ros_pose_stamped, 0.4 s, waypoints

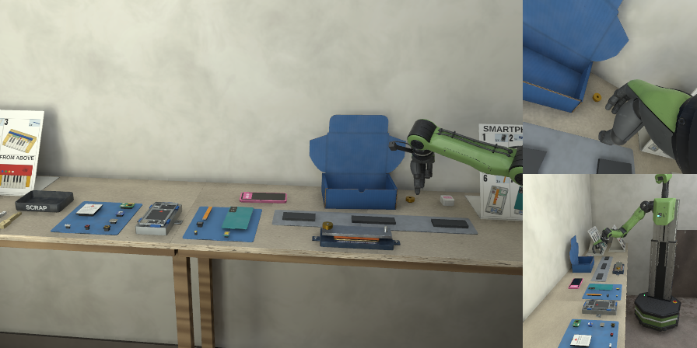R 458 -508 92, -8 -2 -100, 11 -99 1, 44, tips 15 17 124, 24 76 126, 6 76 125, -10 40 66. Base. Camera 204 1065 675, 43 -84 -34, -89 -45 0
pose: {position: {x: 0.4584, y: -0.5085, z: 0.0925}, orientation: {x: 0.998, y: 0.057, z: -0.038, w: 0.006}}
gripper: {position: 0.0439}
thumb: {thumb_x: 0.0151, thumb_y: 0.0173, thumb_z: 0.1240}
index: {index_x: 0.0238, index_y: 0.0759, index_z: 0.1255}
middle: {middle_x: 0.0061, middle_y: 0.0765, middle_z: 0.1252}
ring: {ring_x: -0.0099, ring_y: 0.0404, ring_z: 0.0659}
base: {forward: 0.0000, left: 0.0000, turn_left: 0.000}

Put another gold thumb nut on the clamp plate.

pose: {position: {x: 0.4959, y: -0.6016, z: 0.0818}, orientation: {x: 0.998, y: 0.061, z: -0.029, w: 0.007}}
gripper: {position: 0.0440}
thumb: {thumb_x: 0.0153, thumb_y: 0.0172, thumb_z: 0.1240}
index: {index_x: 0.0238, index_y: 0.0760, index_z: 0.1255}
middle: {middle_x: 0.0061, middle_y: 0.0765, middle_z: 0.1251}
ring: {ring_x: -0.0099, ring_y: 0.0406, ring_z: 0.0651}
